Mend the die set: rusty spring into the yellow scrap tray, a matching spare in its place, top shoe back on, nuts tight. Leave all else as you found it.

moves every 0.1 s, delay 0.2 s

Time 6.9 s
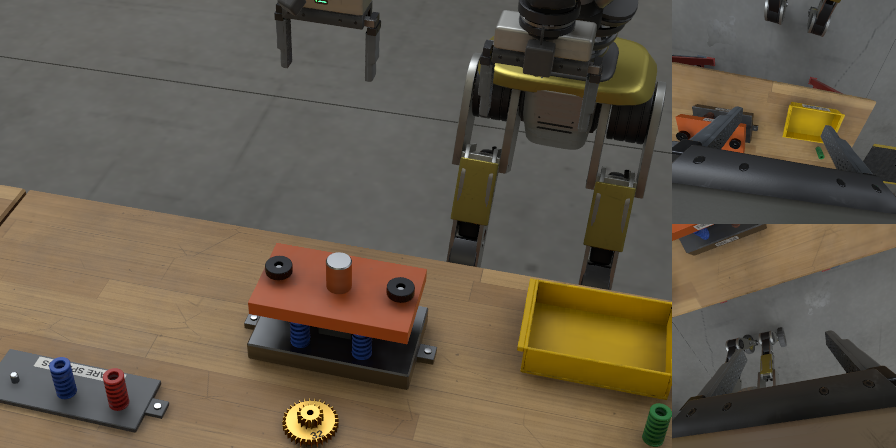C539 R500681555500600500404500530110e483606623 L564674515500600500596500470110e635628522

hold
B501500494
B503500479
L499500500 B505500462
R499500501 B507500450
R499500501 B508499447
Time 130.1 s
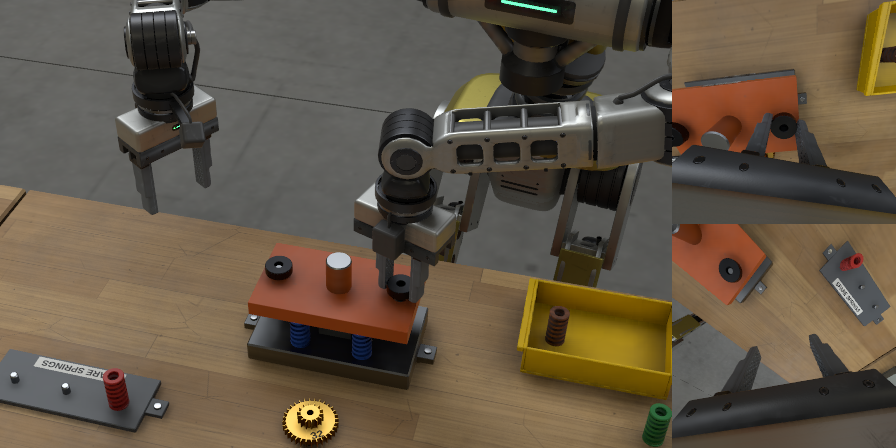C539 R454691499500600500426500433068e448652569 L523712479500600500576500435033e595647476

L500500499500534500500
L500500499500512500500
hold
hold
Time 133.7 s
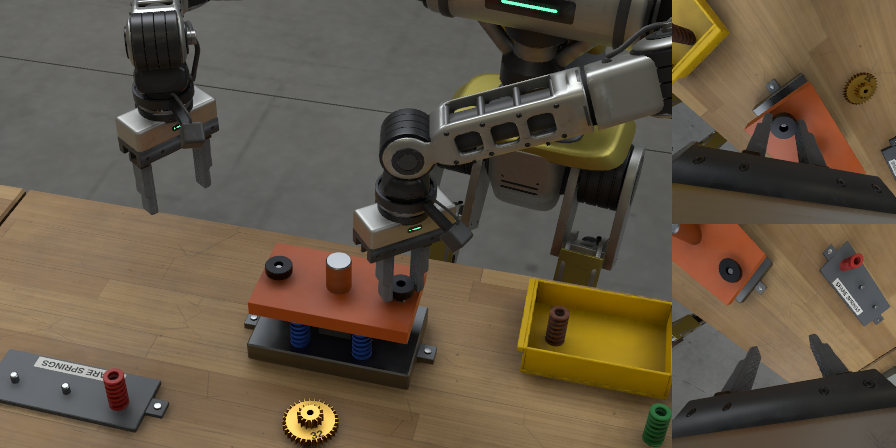C539 R454691499500600500426500433068e448652569 L523712478500600500410500456032e592634479

L500500500500548500500
L500500500500557500500
L501500500500559500500
L501500500500559500500
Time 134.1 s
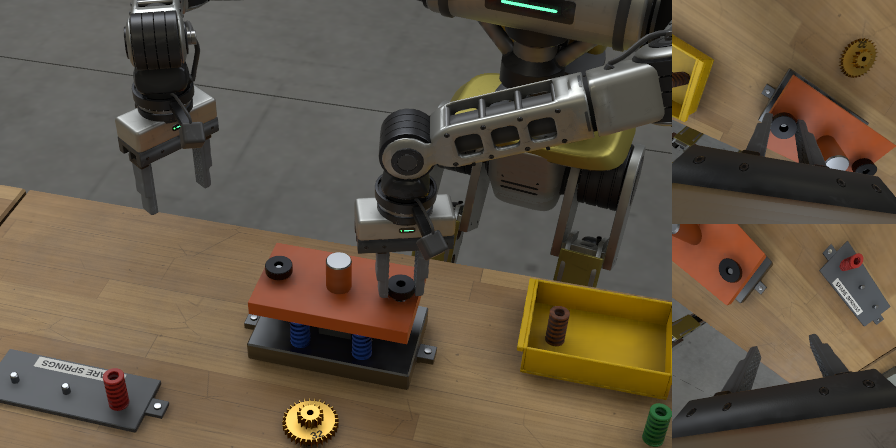C539 R454691499500600500426500433068e448652569 L523712478500600500401500513032e593637478

L501500500500559500500
L501500500500559500500
L501500500500559500500
L501500500500559500500
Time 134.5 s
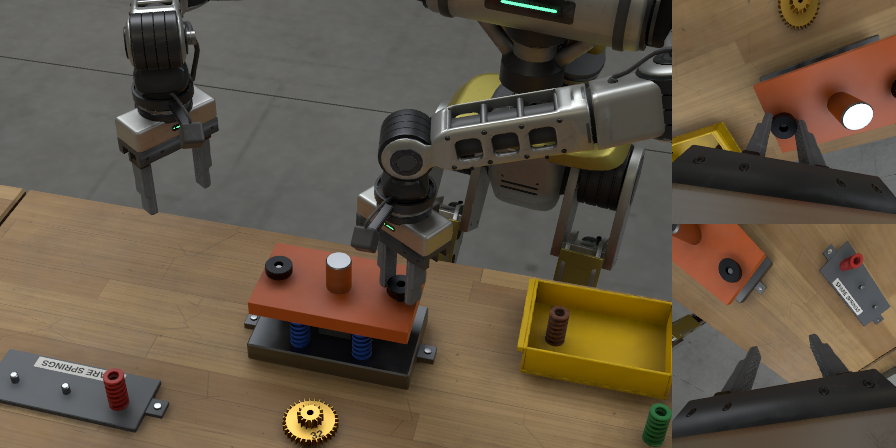C539 R454691499500600500426500433068e448652569 L523712478500600500440500580032e593640477

L501500500500559500500e501503499
L501500500500559500500
L501500499500559500500
L501500499500559500500
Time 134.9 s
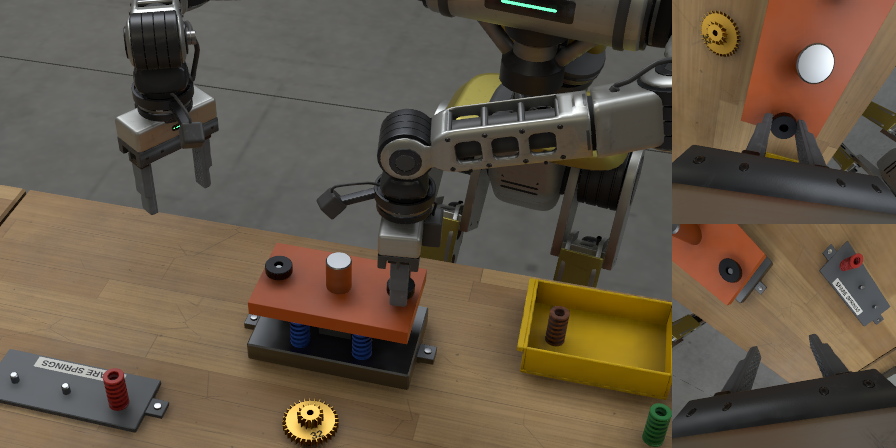C539 R454691499500600500426500433068e448652569 L523712479500600500525500597032e594643477

L501500499500559500500
L501500499500559500500
L501500499500559500500
L501500499500559500500
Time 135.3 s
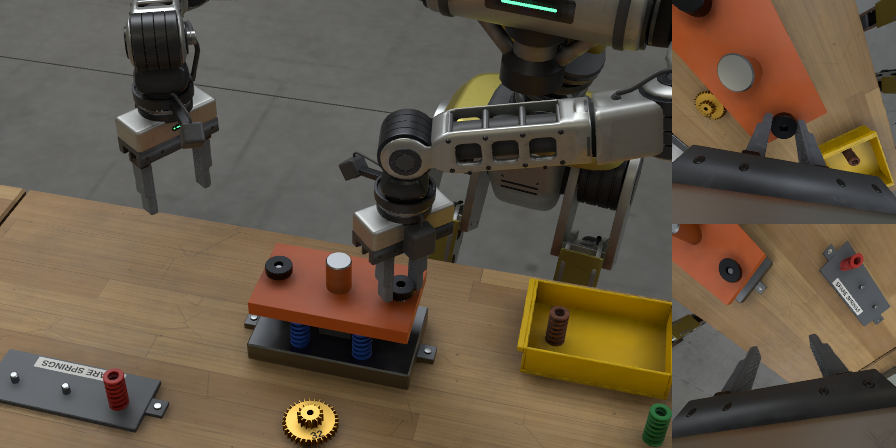C539 R454691499500600500426500433068e448652569 L523712479500600500591500541032e594645476

L501500499500559500500
L501500499500559500500e500500500
L500500499500559500500
L500500499500560500500
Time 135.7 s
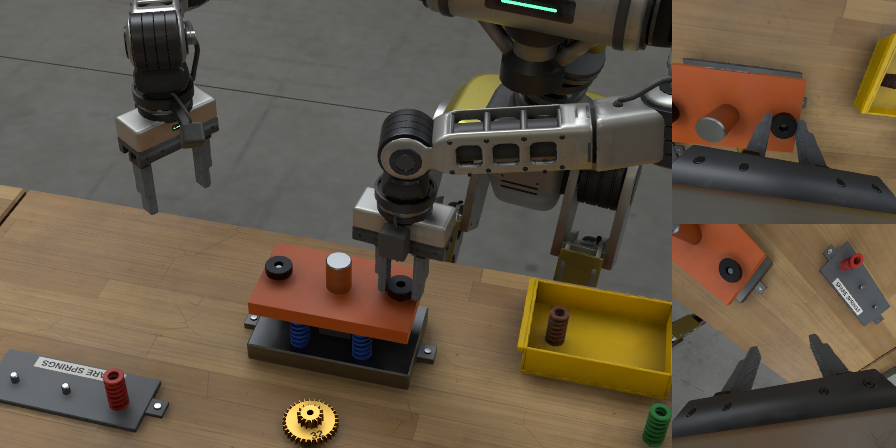C539 R454691499500600500426500433068e448652569 L523712479500600500589500454032e595648476

L500500499500555500500
L500500499500534500500
L500500499500512500500
hold
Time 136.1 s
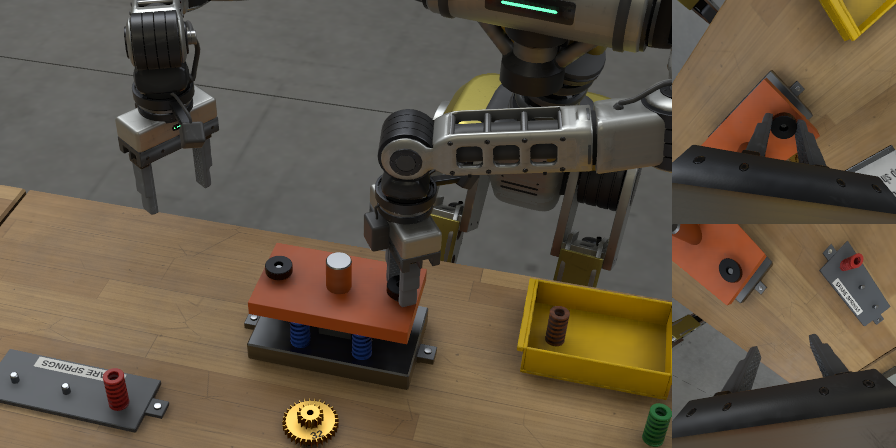C539 R454691499500600500426500433068e448652569 L523712479500600500524500403032e595649476

hold
L500500499500500500526
hold
hold
hold
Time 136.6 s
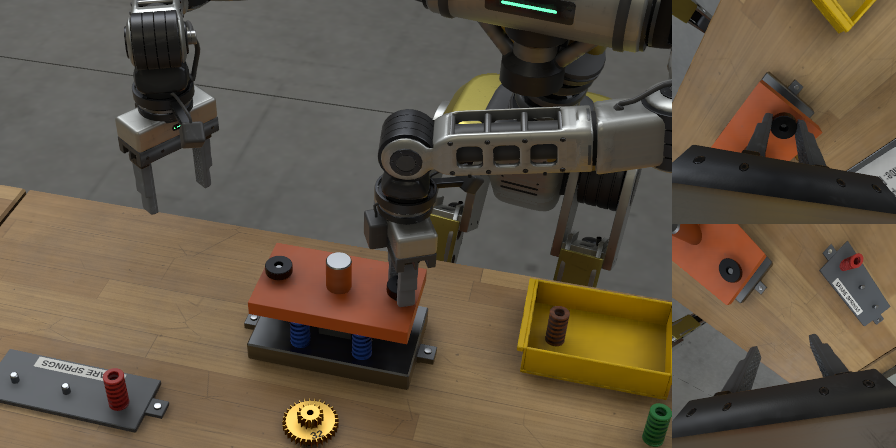C539 R454691499500600500426500433068e448652569 L523712478500600500521500402044e595649476

L500500501500496500500
L500500501500475500500
L500500500500452500500
L500500500500443500500
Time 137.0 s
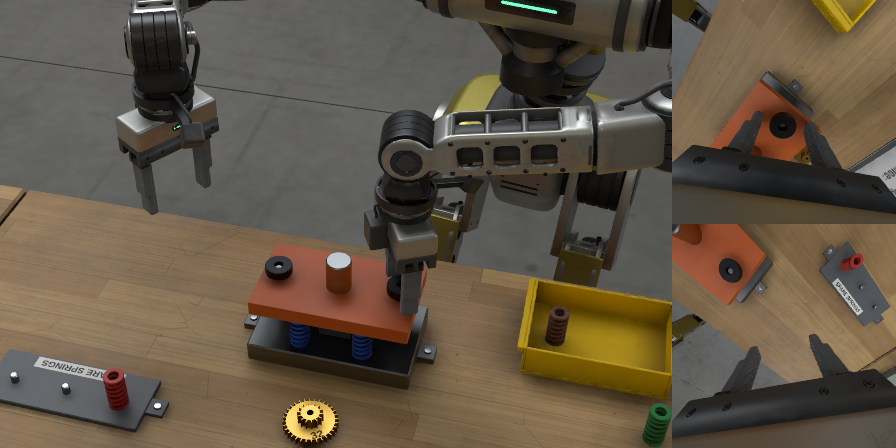C539 R454691499500600500426500433068e448652569 L523712478500600500524500403058e595649476

L500500500500441500500
L500500500500441500500e499493501
L500500500500441500500
L500500500500441500500
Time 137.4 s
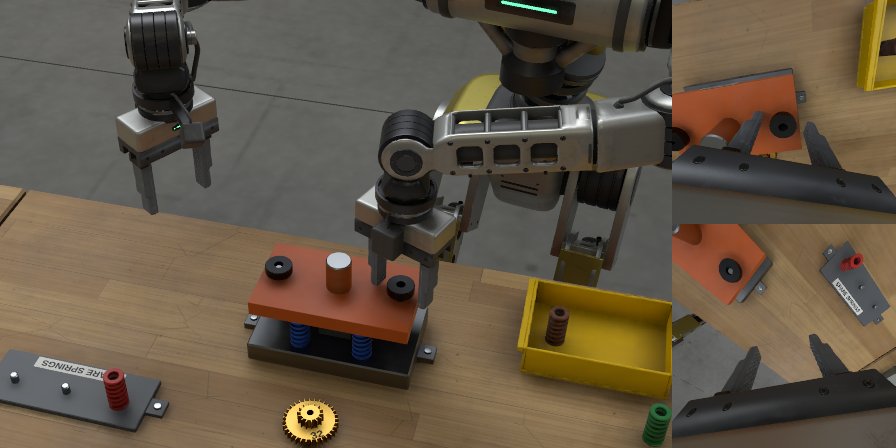C539 R454691499500600500426500433068e448652569 L523712478500600500586500449058e595648476

L500500500500441500500
L499500500500441500500
L499500501500441500500
L500500500500441500500
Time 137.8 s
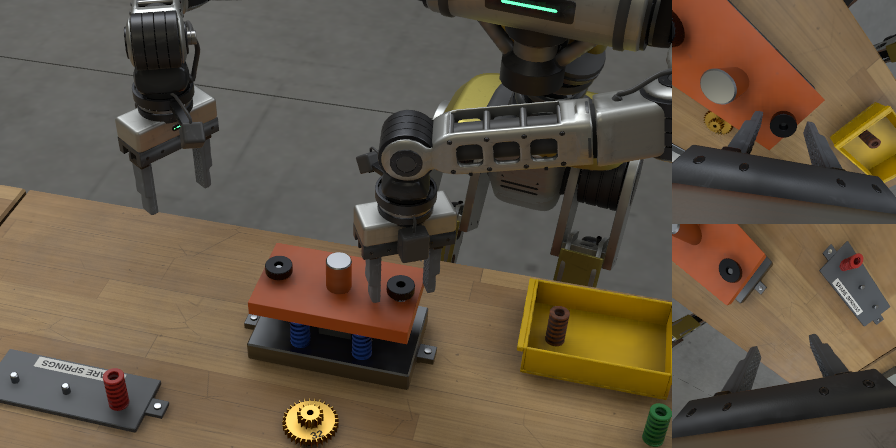C539 R454691499500600500426500433068e448652569 L523712478500600500589500546058e594645476

L500500500500441500500
L500500500500441500500e499491502
L500500500500441500500
L500500501500441500500
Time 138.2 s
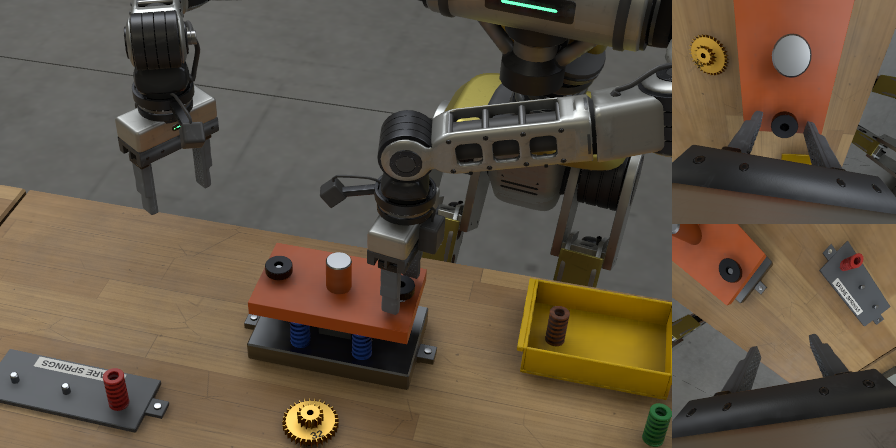C539 R454691499500600500426500433068e448652569 L523712478500600500530500595058e594644476

L500500500500441500500
L500500500500441500500
L500500500500441500500
L500500500500441500500
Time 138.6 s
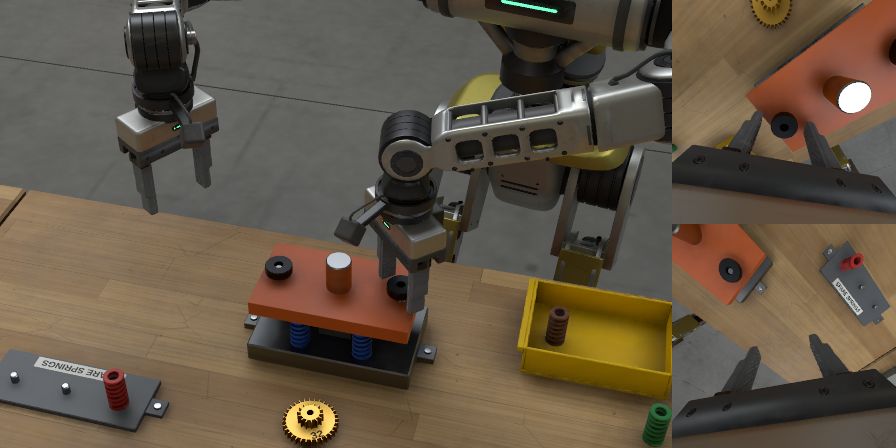C539 R454691499500600500426500433068e448652569 L523712479500600500444500583058e593640477

L500500500500441499500
L501500500500441499500
L500499500500445500460
L500500500500466500460
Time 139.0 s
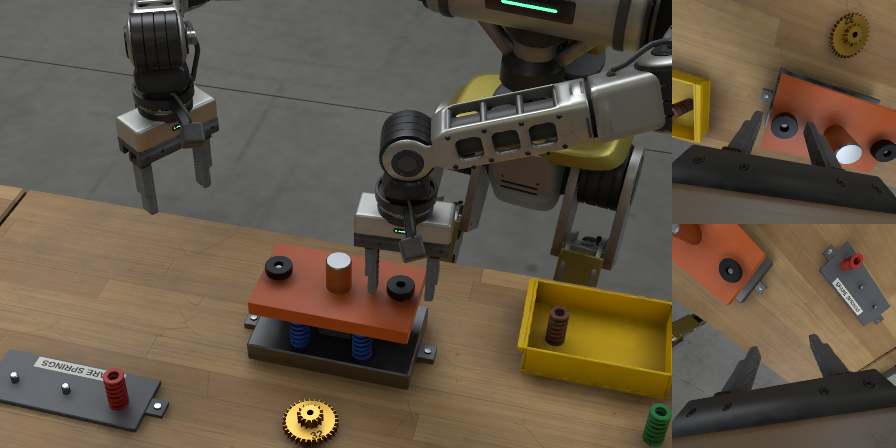C539 R454691499500600500426500433068e448652569 L523712478500600500400500507058e593638478

L500500500500488500460
L500500500500498500490
L500500500500504500490
L500500500500525500490
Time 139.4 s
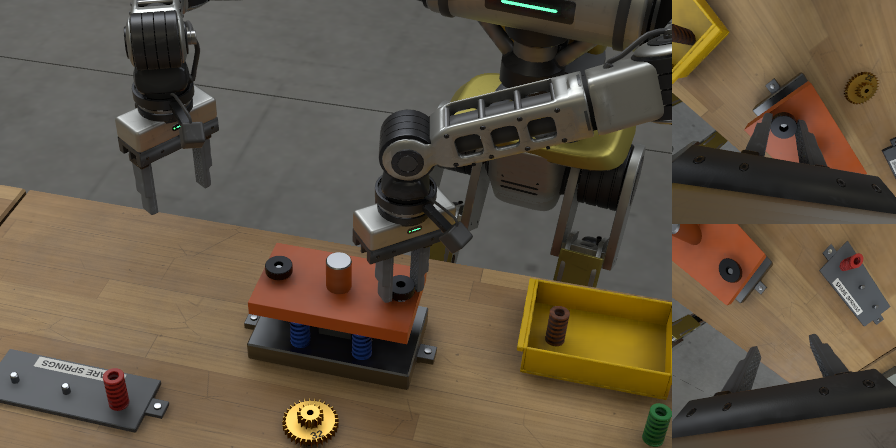C539 R454691499500600500426500433068e448652569 L523712478500600500410500456033e592636479

L500500500500548500500e501505498
L500500500500558500500
L501500500500559500500
L501500500500559500500
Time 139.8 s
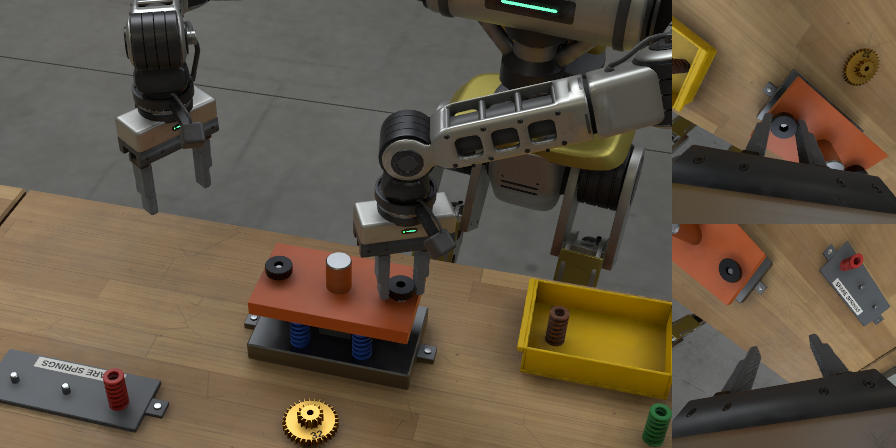C539 R454691499500600500426500433068e448652569 L523712478500600500400500491033e592637478

L501500500500559500500
L501500500500559500500
L501500500500559500500
L501500500500559500500
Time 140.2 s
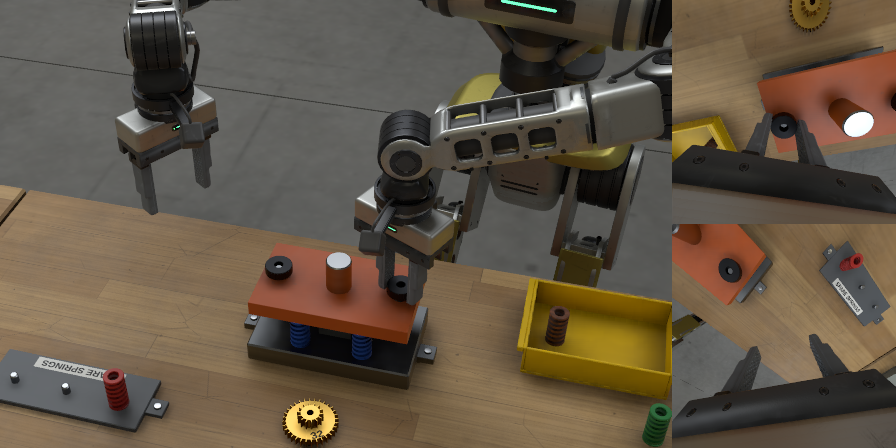C539 R454691499500600500426500433068e448652569 L523712478500600500431500573033e593641477

L501500500500559500500e501503499
L501500500500559500500
L501500499500559500500
L501500499500559500500
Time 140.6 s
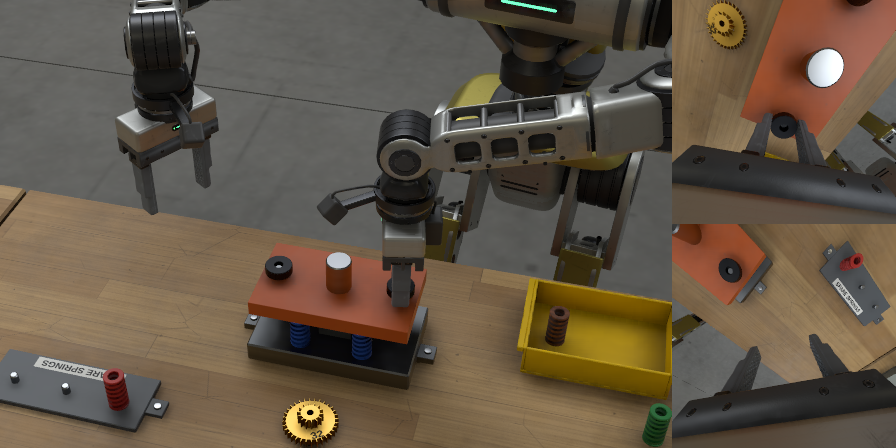C539 R454691499500600500426500433068e448652569 L523712479500600500525500597033e594644477

L501500499500559500500
L501500499500559500500
L501500499500559500500
L501500499500559500500
